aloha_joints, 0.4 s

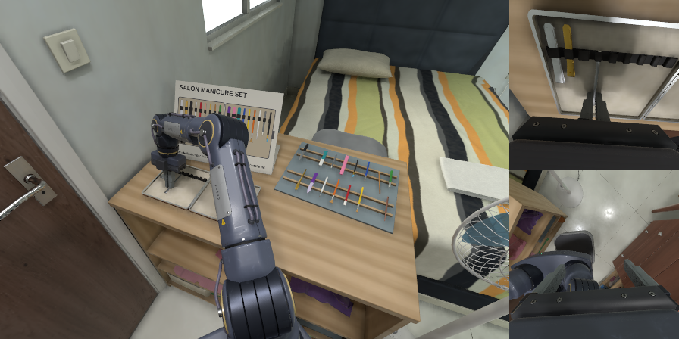R joints 24 -25 26 104 -9 98 -2, 240 -259 322, 0 0 -100, 0 -100 0, 110. L joints 79 45 -41 54 18 78 -62, -56 728 21, -22 -22 -95, 71 -70 0, 4. Torso joints 442. Base. Head 67 44. Camera 2 77 660, 28 66 -70, 92 -39 0
[1.383, 0.786, -0.709, 0.937, 0.307, 1.367, -1.088, 0.04, 0.427, -0.432, 0.458, 1.820, -0.164, 1.711, -0.029, 1.00, 0.442, 0.000, 0.000, 0.000, 1.174, 0.773]

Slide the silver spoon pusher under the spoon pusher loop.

[1.388, 0.827, -0.698, 0.835, 0.315, 1.425, -1.047, 0.00, 0.427, -0.432, 0.458, 1.820, -0.165, 1.711, -0.029, 1.00, 0.443, 0.000, 0.000, 0.000, 1.173, 0.773]
